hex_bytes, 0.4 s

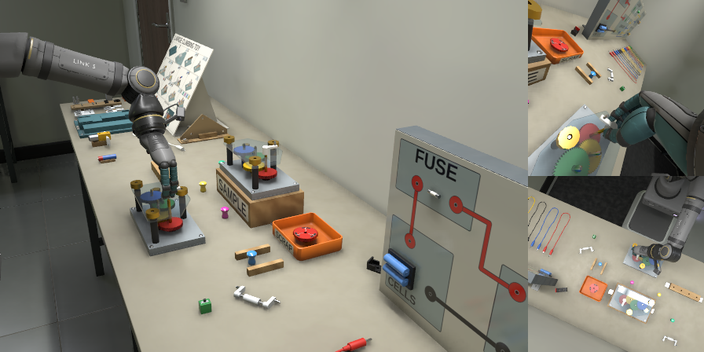R -192 417 891, 0 100 0, 42 0 -91, 7, tips 12 27 104, 18 47 105, 3 48 105. Base. Camera 1321, 0 40 92, 100 1 0

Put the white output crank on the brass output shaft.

80B806863800800800FFF800800800800800800800800800800800800
